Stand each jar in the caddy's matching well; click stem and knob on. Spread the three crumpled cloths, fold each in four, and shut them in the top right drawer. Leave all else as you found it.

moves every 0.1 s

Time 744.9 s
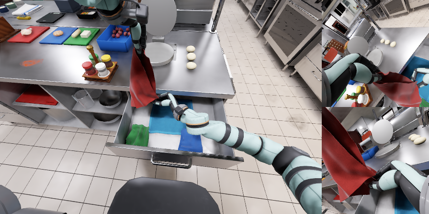C555 R490603329404524516516500599000t512533605i518540605m502539606e594600267 L484550334500600501472501404000t512465605i518455605m504457605e405507290 E506546

R505495499500499497500 L499499499
R509492499500498494500 L499500499
R513489500501498491500 L499500500501501500500
R516487500501497488500 L498500500
R517485500500497487500e520455517 L497501500501501500500
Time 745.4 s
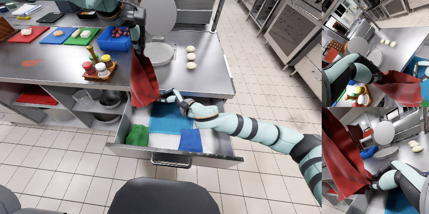C555 R497599329409539513512497599000t512534605i518540605m502539606e601589272 L483551335501600502471502404000t512465605i518455605m504457605e404508290 E506546

R518484501500497487500e518452515 L497502500501501499500
R518484501501496487500e516453512 L498501500502501499500
R518484500501496486500 L498501500
R518484500500497486500 L497501500502501500500
R518484500500497487500 L497501500
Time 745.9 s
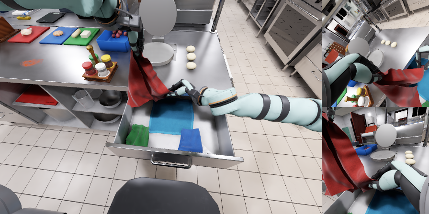C555 R506592330419558508506494600000t512534605i518541605m502539606e609564277 L482552335501600504469505405000t512465605i518455605m504457605e402509289 E506546

R517484500501497487500 L498501500501501499500
R514483500501497486500 L498501501502501499500
R512482501501497486500 L497501501
R511481501502498486500 L497501500502501500500
R510480501503499487500 L498501500
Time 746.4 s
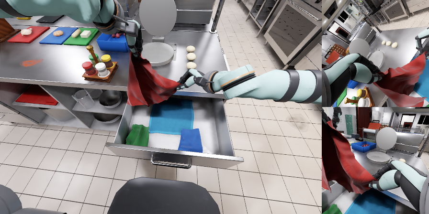C555 R515584330436577507499491600000t512534605i518541605m502539606e611543278 L480554336502600507468508406000t512465605i518455605m504457605e400511289 E506546

R508480500503499487500 L498501500502501499500
R507480500502499486500e493468501 L497501501
R507480501502499486500 L497501500502501499500
R507480501503499486500 L498501500
R508480500503499487500 L498501501501501500500
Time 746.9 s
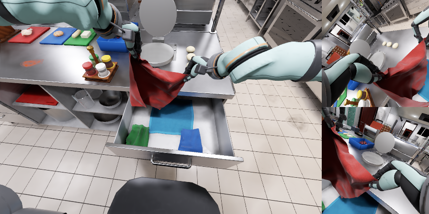C555 R520574332460591510494486599000t512535605i518541605m502538606e609528278 L479556338504599510466511407000t512465605i518455605m504457605e398513289 E506546

R508479501503499487500 L498501501502501500500
R508480501502499486500 L498501500502501499500
R507480501502499486500 L498501500502501499500
R507480500503499487500 L497501501502501499500
R507481500503499487500 L498501501
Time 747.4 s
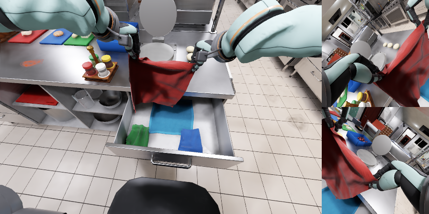C555 R525564333483598514488484598000t512535605i518541605m502538606e605517276 L478557339506599513465515408000t512465605i518455605m504457605e396515288 E506546

R507483501503500488500 L498501500502500500500
R506485501502500490500 L499501500502500500500
R504489500501499492500 L499500500
R503493499501499495500 L499499499501501500500
R502496499501500498500
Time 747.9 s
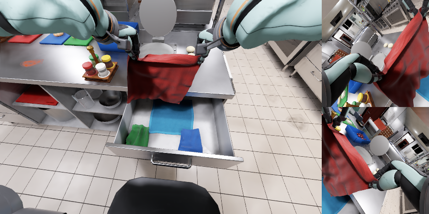C555 R528558333497598517485483597000t512535605i518541605m502538606e602512275 L477558339506599516464517408000t512465605i518455605m504457605e395516288 E506546

hold
hold
hold
hold
hold
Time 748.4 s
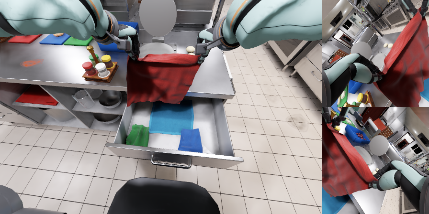C555 R528558334498598517485483597000t512535605i518541605m502538606e602511276 L477558339506599516464517408000t512465605i518455605m504457605e395516288 E506546

hold
hold
hold
hold
hold
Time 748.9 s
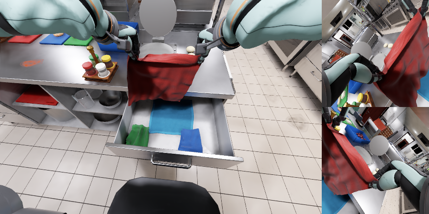C555 R528558334498598517485483597000t512535605i518541605m502538606e602511276 L477558339506599516464517408000t512465605i518455605m504457605e395516288 E506546

hold
hold
hold
hold
hold
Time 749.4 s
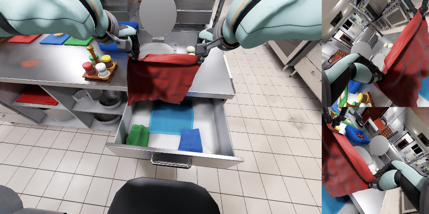C555 R528558334498598517485483597000t512535605i518541605m502538606e602511276 L477558339506599516464517408000t512465605i518455605m504457605e395516288 E506546

hold
hold
hold
hold
hold
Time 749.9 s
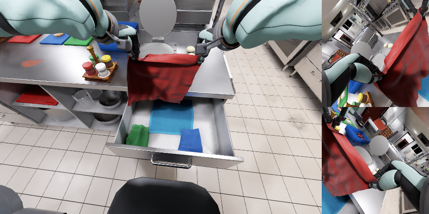C555 R528558334498598517485483597000t512535605i518541605m502538606e602511276 L477558339506599516464517408000t512465605i518455605m504457605e395516288 E506546

hold
hold
hold
R500499500 L499500501
R500500502501500500500 L499501503501499499500
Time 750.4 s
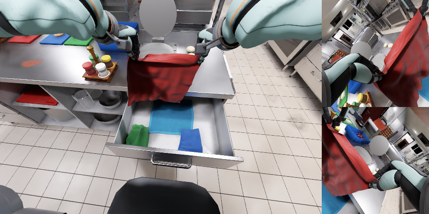C555 R528558334498598518485482597000t512535605i518541605m502538606e602511276 L477558340506599516464517408000t512465605i518455605m504457605e395516288 E506546

R499503506502500500500 L499504505
R498504509503500501500 L498506507502500499500
R498505511503500501500 L498508510503500499500
R497505513503500501500 L498509512503500499500
R498505514504500501500 L498509512504500499500
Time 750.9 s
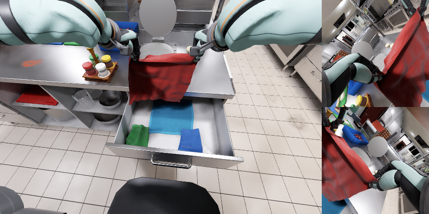C555 R527561340497598522485478597000t512535605i518541605m502538606e600514279 L477563345508598519464521409000t512465605i518455605m504457605e394520289 E506546

R499505514505500501500 L499508513504500499500
R499504514504500501500 L500507513504500498500
R499503514504500501500 L500506514504500498500
R500502515504500501500 L500504514504500499500
R500501515505500501500 L500504514504499499500
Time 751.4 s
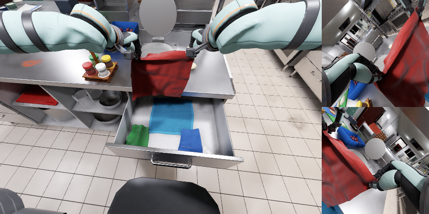C555 R526563349495596529486470594000t512535605i518541605m502538606e599519282 L476567354511596527465529411000t512465605i518455605m504457605e395524291 E506546

R501501515505500500500 L501502515504499498500
R502501515504500500500e498505504 L501502515504500498500
R502501514504500501500 L501501515504500499500
R502500514504500501500 L501500515504500499500
R503501514504500501500 L502500515505500499500
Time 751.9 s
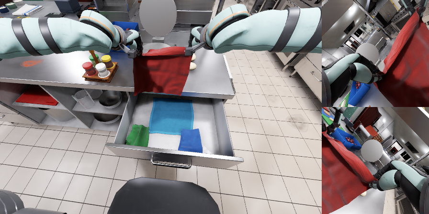C555 R527565358495593536486463592000t512535605i518541605m502538606e598523284 L477569363513593533467536413000t512465605i518455605m504457605e397528294 E506546

R502502515504500501500 L502502515504500499500
R502503515504500500500 L502503515503500499500
R502503514503500500500 L502503515503500498500
R502504513502500501500 L501504515503500499500e506507506
R502506513502500501500 L501505514e507505506
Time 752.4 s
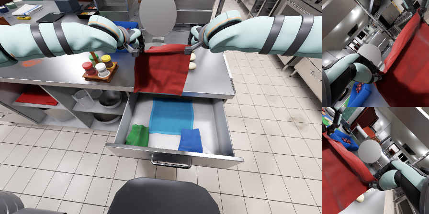C555 R528567367494591541487459590000t512535605i518541605m502538606e596527287 L478571372515591538467541415000t512465605i518455605m504457605e399532297 E506546

R502506513 L502506513502500500500e509505507
R502507513 L502506513e510508508
R502508512 L502508513e510509508
R502508512 L502509513
R502508512 L502509512
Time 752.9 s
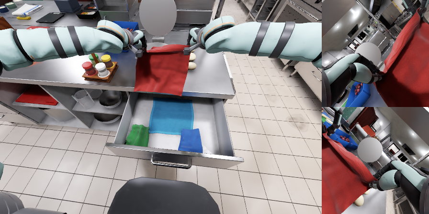C555 R529572375494591541487458590000t512535605i518541605m502538606e593531289 L479576380515591539467542415000t512465605i518455605m504457605e403535300 E506546

R502509512 L501508512
R502509511 L502508512
R502508511 L502509511
R502509511501500500500 L502510511
R502509511e491506505 L501510511
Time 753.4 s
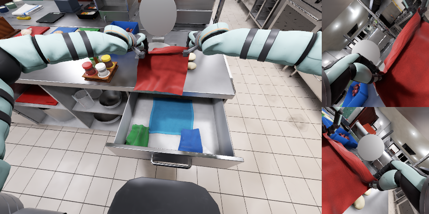C555 R530578382493591542487458590000t512535605i518541605m502538606e590536292 L480582387515591539467542415000t512465605i518455605m504457605e408540303 E506546

R501509511 L501510511
R502509511 L501509511
R502509509 L501509510
R502507508 L502507508
R501504505 L501504505
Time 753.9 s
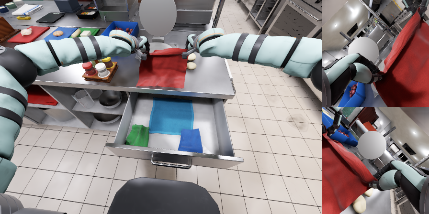C555 R530584388493591542487458590000t512535605i518541605m502538606e586539294 L481588393515591539467542415000t512465605i518455605m504457605e413544305 E506546

R501502502 L501501502
L500499500
hold
hold
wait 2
R499499498 L500500498
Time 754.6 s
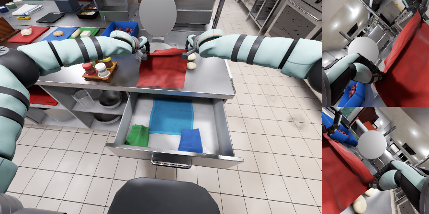C555 R530585388494591542487458590000t512535605i518541605m502538606e586540294 L481588394515591539467542415000t512465605i518455605m504457605e414544306 E506546

R499501497 L499501497
R498504495 L497503495
R497506493 L496505493
R496508491 L496506491
R496509490 L497507489
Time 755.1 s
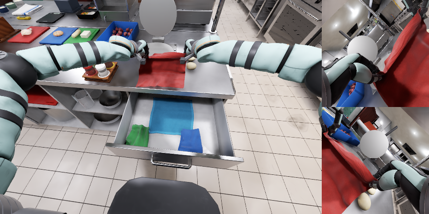C555 R528588386494591542487458590000t512535605i518541605m502538606e586542294 L479592391515591539467542416000t512465605i518455605m504457605e411546305 E506546

R496508489500499500500 L497507488
R497508488 L497506488
R498508487 L498506488
R498507487 L498506487
R498507487 L498506487
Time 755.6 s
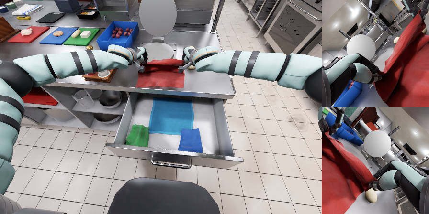C555 R527593380493591542486458589000t512535605i518541605m502538606e589546293 L478596386515591540467542416000t512465605i518455605m504457605e406550303 E506546

R498507487 L498507488e496503498
R498508487e501504500 L498507489
R498508488 L498506488
R498508488 L498507488
R499509488 L498507489
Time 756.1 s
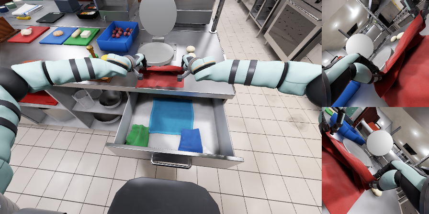C555 R525599373493591542486457589000t512535605i518541605m502538606e591549292 L476601379515591539467542416000t512465605i518455605m504457605e403552301 E506546

R498509488 L498508489
R498509488 L498508489
R498509489 L498508489
R499509489 L498507489
R498509489 L499508489
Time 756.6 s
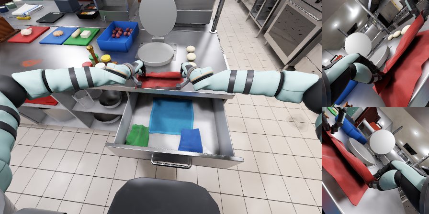C555 R525605368493591542486458589000t512535605i518541605m502538606e592553291 L475606374515591540467542416000t512465605i518455605m504457605e400556298 E506546

R498510489 L499508490
R498510490 L498509490
R499509490e499505500 L498508490
R499509490 L499507490
R499507492 L499506492
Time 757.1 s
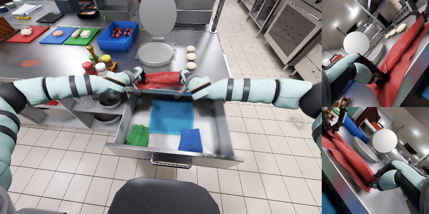C555 R523611363493591542486458589000t512535605i518541605m502538606e593557291 L474611369515591539467542416000t512465605i518455605m504457605e398560296 E506546

R500505494 L500504494
R500502496 L500502496
hold
hold
R500499499
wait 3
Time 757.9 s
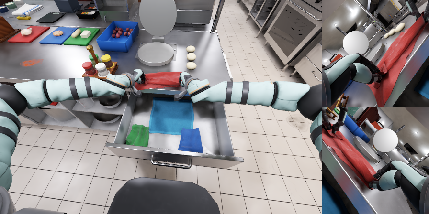C555 R523612362493591542486458590000t512535605i518541605m502538606e593559290 L474612368515591539467542416000t512465605i518455605m504457605e397561296 E506546

R501497499 L500497500500501501500
R501495501 L500495501500503502500
R500492503 L501493502501505504500
R500489504 L501490504501507506500
R501487505 L500488506501509508500
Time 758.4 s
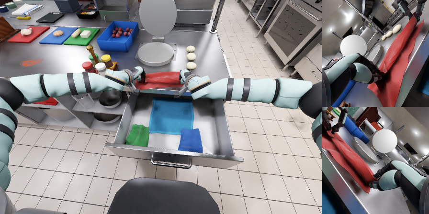C555 R523609364493591542486458590000t512535605i518541605m502538606e593557291 L474609370512591539457540419000t512465605i518455605m504457605e398557297 E506546

R501485507500501500500 L501487507501510509500
R501485507 L501487506501510509500e508476507
R501486507 L501487506502510509500e509475507
R501485508 L501487507502511509500e511476507
R501486508 L501487508501511508500
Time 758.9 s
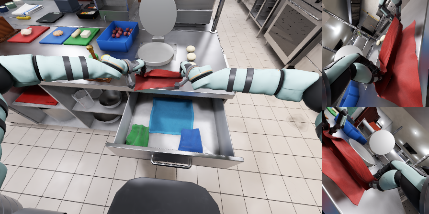C555 R524602368494591542487458590000t512535605i518541605m502538606e592552292 L474603374504591540435533431000t512465605i518455605m504457605e401544300 E506546

R501486508 L501487508500512507500
R501486508 L501487508499513507500
R501486508 L502487509499513506500
R501486509e494490503 L502488510499513505500
R502487509 L501487510500512505500
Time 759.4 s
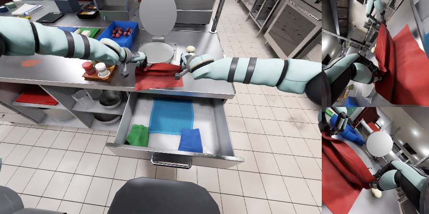C555 R524595374494591542487458590000t512535605i518541605m502538606e590548293 L475598380504592538417525449000t512465605i518455605m504457605e414525303 E506546

R502487509 L499484511501512506500e557464505
R501488509 L499485511500512507500e545482504
R501487510 L500488510499512507500e527500506
R500488510 L500492510499513506500e516510506
R500489510 L499494511500513506500e513516508
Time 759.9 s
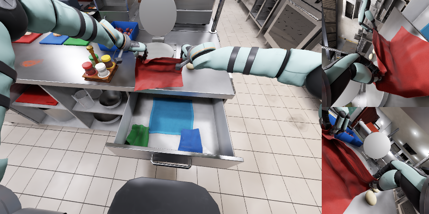C555 R524589380494591541487458590000t512535605i518541605m502538606e587544294 L475591387503593537405515471000t512465605i518455605m504457605e432516305 E506546

R500488511e496499501 L500493512500513506500e514520509
R501489511e491495503 L500492512500512505500e514524509
R501490509 L501492511501511504500e513526510
R501490507 L501493508501510504500e511527508
R501494505 L500496505501507503500e509525507
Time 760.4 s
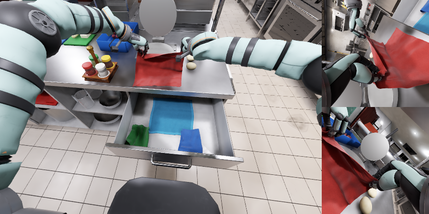C555 R525585386493591541487458590000t512535605i518541605m502538606e584541295 L475589394503593537401506492000t512465605i518455605m504457605e438526309 E506546

R501496503 L500497503501504502500e506520506
L500498500
R500498499
hold
L500498497500500500500
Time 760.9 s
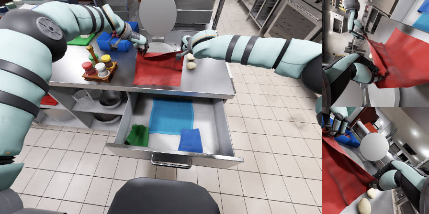C555 R525584386494591542487458590000t512535605i518541605m502538606e583541295 L475588395502593537400505494000t512465605i518455605m504457605e439529309 E506546

hold
hold
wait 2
L499498496
hold
L500498496
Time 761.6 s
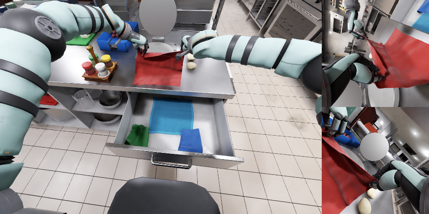C555 R524584386494591542487458590000t512535605i518541605m502538606e583541295 L475588394502593537400505494000t512465605i518455605m504457605e439529309 E506546

hold
hold
L500498498
R500499498 L500499498
R500500498 L499501497
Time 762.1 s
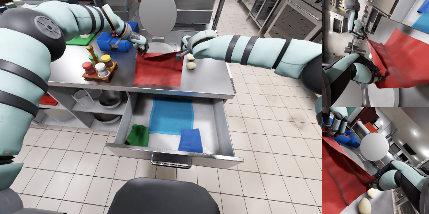C555 R524585386494591542487458590000t512535605i518541605m502538606e583541295 L475588394502593537400505494000t512465605i518455605m504457605e439529309 E506546

R499503498 L498503497
R498507498 L497506496
R498510497500500499500 L497509495e494510502
R497512495 L496510493e490509502
R497511493 L495509491e488505500
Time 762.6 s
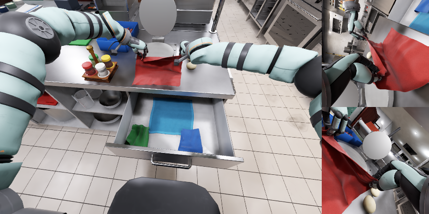C555 R523590385494591542486458590000t512535605i518541605m502538606e582544296 L474593392502593537400505494000t512465605i518455605m504457605e435530309 E506546

R497510491 L496508489e487503499
R498510489 L498508487e488503500
R498509488 L498508487e489503499
R498509487 L498507487500501500500e491503500
R498509487 L498507488499501500500
